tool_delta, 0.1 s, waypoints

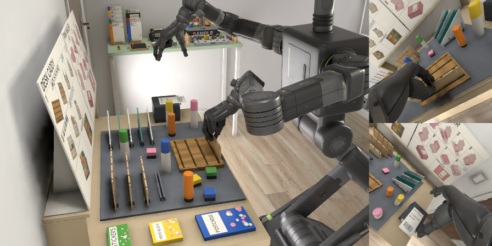R -58 397 1434, 0 100 0, -93 0 -36, 96, tips 15 -12 123, 24 105 124, 6 106 125, -10 40 66, -21 39 60. L 86 601 1125, -9 99 -7, 98 11 19, 0, tips 15 -39 124, 24 -53 125, 6 -53 125, -10 -43 56, -22 -42 50. Base. Camera 676, -1 44 90, 100 2 0

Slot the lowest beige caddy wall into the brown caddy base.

R500501500499499500500t500500500i500500500m500500500r500500500l501500500 L500499500500500500501t502485494i498508497m499508496r500500500l501500500 B500500500
